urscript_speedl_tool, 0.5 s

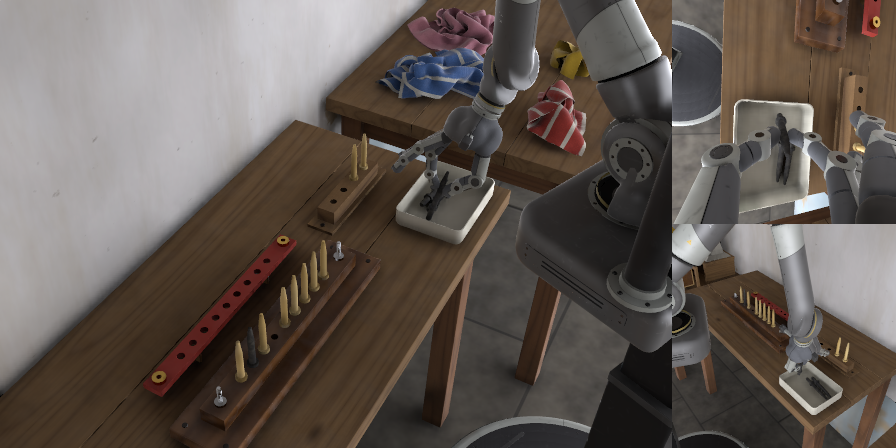R 227 1040 1313, -38 92 -11, -84 -29 46, 7, tips 0 -16 175, 30 94 176, 0 14 178, -30 103 174. Base. Camera 1965, 1 66 75, 100 -1 0

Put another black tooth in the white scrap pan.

speedl(in_tool([-0.082, -0.007, 0.017, -0.02, 0.00, -0.01]), a=5)
rq_move(255)
set_thumb([0.000, -0.002, 0.001])
set_index([0.000, 0.005, -0.001])
set_middle([0.000, 0.003, 0.001])
set_ring([0.000, 0.000, 0.000])
set_base([0.000, 0.000, 0.000])
